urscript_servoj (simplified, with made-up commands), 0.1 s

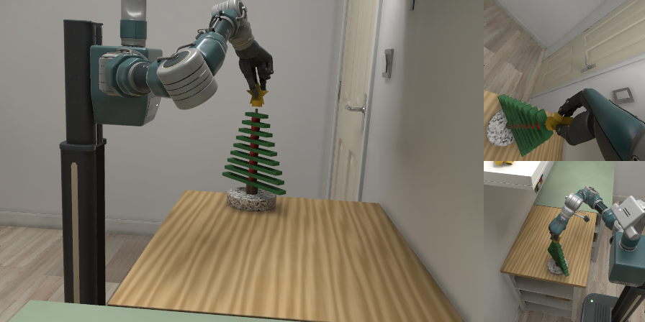R joints 90 53 -55 130 92 -83 3, 414 -72 319, 28 -12 -95, 36 93 -1, 9, tips 15 33 124, 25 55 126, 7 58 125, -10 43 56, -22 42 51. Torso joints 630. Base. Camera 439 -1417 409, -4 98 -21, 100 5 5
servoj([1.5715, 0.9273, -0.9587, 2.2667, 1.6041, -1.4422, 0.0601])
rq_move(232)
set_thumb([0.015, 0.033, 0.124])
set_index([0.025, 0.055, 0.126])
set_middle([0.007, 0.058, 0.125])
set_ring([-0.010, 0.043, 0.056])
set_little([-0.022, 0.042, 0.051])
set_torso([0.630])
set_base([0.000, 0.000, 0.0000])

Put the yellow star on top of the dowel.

servoj([1.5554, 0.9325, -0.9651, 2.2782, 1.5907, -1.4317, 0.0627])
rq_move(255)
set_thumb([0.019, 0.055, 0.116])
set_index([0.022, 0.043, 0.121])
set_middle([0.006, 0.048, 0.120])
set_base([0.000, 0.000, -0.0002])
